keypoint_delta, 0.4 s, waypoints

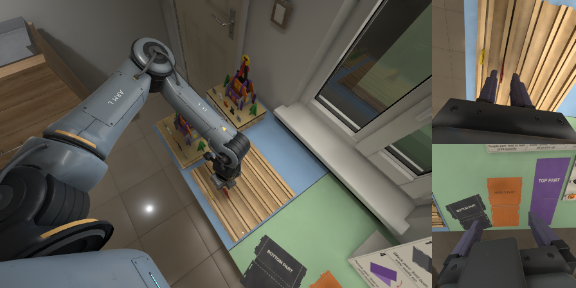R 416 590 -204, 0 100 0, 68 0 -74, 94. L 32 727 196, 0 100 0, 83 0 56, 28. Base. Head 47 63. Camera 844, 0 89 46, 100 0 0

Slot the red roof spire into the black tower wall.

R500500500500499500500499500 L510515481501500500501501500 B500500500 E500500
